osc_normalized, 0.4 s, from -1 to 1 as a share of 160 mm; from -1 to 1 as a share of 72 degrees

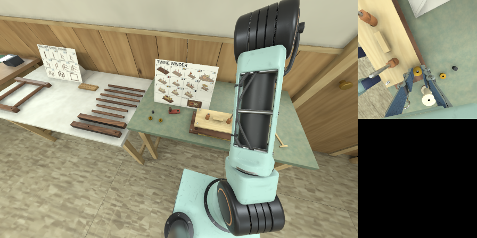R 516 -76 109, -1 3 -100, 99 -12 -1, 25. Base. Camera -11 155 692, 55 16 -82, 27 -96 0

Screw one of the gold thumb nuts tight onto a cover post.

[0.001, 0.003, -0.001, -0.006, 0.001, -0.680, 0.79, 0.000, 0.000, 0.000]
